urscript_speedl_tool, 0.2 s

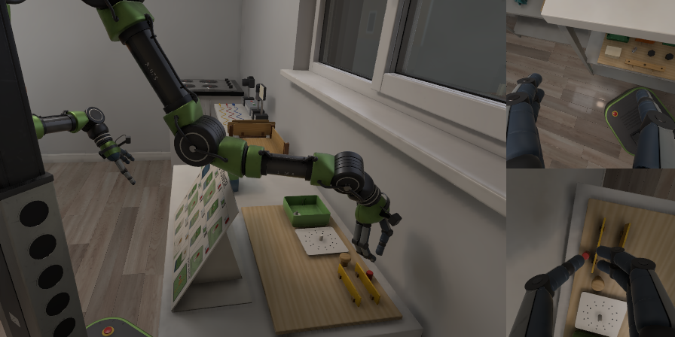R 328 516 667, 17 97 -18, -88 7 -46, 16, tips 0 -17 145, 12 16 146, -12 16 147. L -456 565 1184, 42 84 34, 36 19 -91, 126, tips 0 75 145, 12 -74 147, -12 -74 147. Base. Camera 1513, 2 41 91, 100 -5 0

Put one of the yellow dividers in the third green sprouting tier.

speedl(in_tool([-0.018, 0.013, 0.009, -0.27, -0.02, 0.55]), a=5) # right
rq_move(222) # right
set_thumb([0.000, 0.000, 0.000]) # right
set_index([0.000, 0.000, 0.000]) # right
set_middle([0.000, 0.000, 0.000]) # right
speedl(in_tool([0.000, 0.000, 0.000, 0.00, 0.00, 0.00]), a=5) # left
rq_move(0) # left
set_thumb([0.000, 0.000, 0.000]) # left
set_index([0.000, 0.000, 0.000]) # left
set_middle([0.000, 0.000, 0.000]) # left
set_base([0.000, 0.000, 0.00])
